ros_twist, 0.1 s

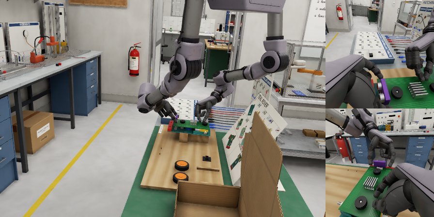R 225 -101 106, -41 46 -79, 76 65 -1, 0, tips 15 38 124, 21 56 125, 5 43 74, -11 40 66, -27 38 59. L 304 12 112, -47 -44 -77, -74 66 8, 39, tips 16 -9 125, 24 -82 125, 5 -44 71, -11 -41 63, -27 -38 57. Base. Camera -646 940 597, 71 -63 -31, -65 -76 6

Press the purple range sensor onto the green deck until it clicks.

right_twist: {linear: {x: 0.000, y: 0.000, z: 0.000}, angular: {x: 0.00, y: 0.00, z: 0.00}}
right_gripper: {position: 0.000}
right_thumb: {thumb_x: 0.000, thumb_y: 0.000, thumb_z: 0.000}
right_index: {index_x: 0.000, index_y: 0.000, index_z: 0.000}
right_middle: {middle_x: 0.000, middle_y: 0.000, middle_z: 0.000}
right_ring: {ring_x: 0.000, ring_y: 0.000, ring_z: 0.000}
right_little: {little_x: 0.000, little_y: 0.000, little_z: 0.000}
left_twist: {linear: {x: 0.000, y: 0.000, z: 0.000}, angular: {x: 0.00, y: 0.00, z: 0.00}}
left_gripper: {position: 0.039}
left_thumb: {thumb_x: 0.000, thumb_y: 0.000, thumb_z: 0.000}
left_index: {index_x: 0.000, index_y: 0.000, index_z: 0.000}
left_middle: {middle_x: 0.000, middle_y: 0.000, middle_z: 0.000}
left_ring: {ring_x: 0.000, ring_y: 0.000, ring_z: 0.000}
left_little: {little_x: 0.003, little_y: 0.001, little_z: 0.011}
cmd_vel: {linear: {x: 0.000, y: 0.000}, angular: {z: 0.00}}
